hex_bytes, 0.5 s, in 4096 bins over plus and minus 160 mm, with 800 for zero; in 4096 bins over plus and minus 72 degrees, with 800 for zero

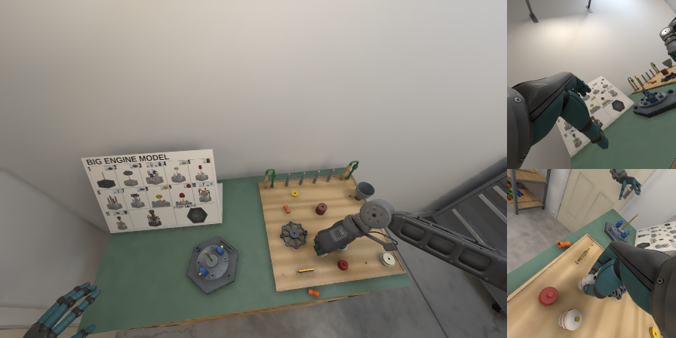R 236 666 180, 0 100 1, -96 0 -29, 10, tips 15 28 124, 15 62 125, 7 44 71, -10 40 63. L -390 571 16, 34 64 68, -27 76 -58, 96, tips 15 12 123, 21 -106 124, 4 -106 125, -13 -107 122. Base. Camera 720, 0 78 62, 100 0 0

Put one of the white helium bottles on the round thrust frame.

6FAB505A0800800800FFF80A80F7FA8008008008028037C88008077C0800800800800800800000800800800800800800800800800800800800800800800
